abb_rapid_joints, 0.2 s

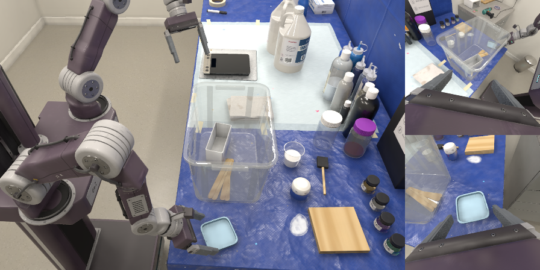R joints 10 50 130 147 40 0, 486 -168 864, 59 25 -76, 39 -92 0, 110. L joints 54 34 73 38 93 61, 405 390 1139, 33 -58 -74, -87 -50 0, 110. Torso joints 688. Camera 519 -624 1779, -6 69 -72, 100 6 -2
T_ROB_R: MoveAbsJ [9.9,49.6,130.2,147.1,40.0,0.2], vmax, fine, tool0;
T_ROB_R: g_MoveTo 110.0;
T_ROB_L: MoveAbsJ [54.0,33.7,73.1,37.8,92.6,61.0], vmax, fine, tool0;
T_ROB_L: g_MoveTo 110.0;
Set_torso [688.1];

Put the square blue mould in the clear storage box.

T_ROB_R: MoveAbsJ [6.5,51.9,123.6,147.5,36.2,3.8], vmax, fine, tool0;
T_ROB_L: MoveAbsJ [54.0,33.7,73.2,37.9,92.6,61.0], vmax, fine, tool0;
